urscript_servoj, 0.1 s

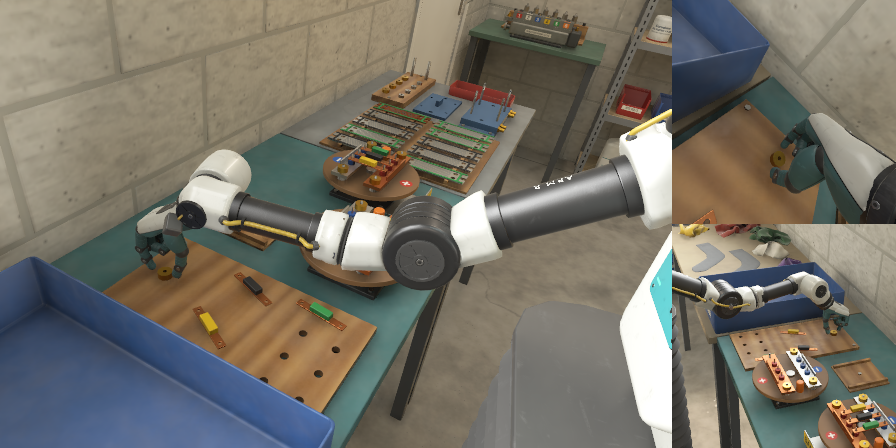R joints 50 -5 43 -6 -55 5, 697 -180 22, 0 0 -100, 100 -1 0, 20, tips 15 23 124, 15 71 125, 7 43 74, -10 41 65, -22 39 60. Torso joints 396. Base. Camera 279 385 598, 18 -81 -56, -95 -30 12
servoj([0.8747, -0.0880, 0.7453, -0.1105, -0.9643, 0.0913])
rq_move(203)
set_thumb([0.015, 0.023, 0.124])
set_index([0.015, 0.071, 0.125])
set_middle([0.007, 0.043, 0.074])
set_ring([-0.010, 0.041, 0.065])
set_little([-0.022, 0.039, 0.060])
set_torso([0.396])
set_base([0.000, 0.000, 0.0000])

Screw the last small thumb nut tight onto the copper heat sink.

servoj([0.8760, -0.0875, 0.7238, -0.1122, -0.9434, 0.0940])
rq_move(204)
set_thumb([0.016, 0.023, 0.124])
set_base([0.000, 0.000, -0.0001])
